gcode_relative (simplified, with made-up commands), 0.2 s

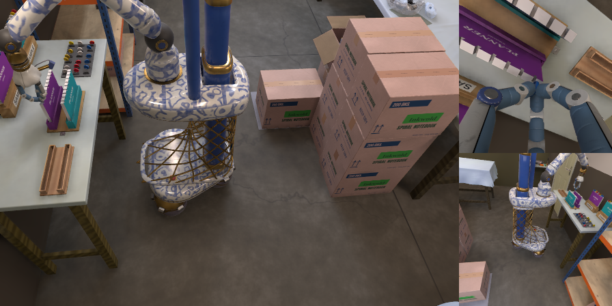R 520 154 936, 0 -1 -100, 0 100 -1, 0, tips 0 -9 145, 4 5 144, -5 5 143. Base. Camera -18 1177 1915, -12 -58 -80, -99 12 6

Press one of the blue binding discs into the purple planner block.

G91 G1 X-0.7 Y-1.3 Z-0.4 A0.0 B0.0 C1.5 S37.4
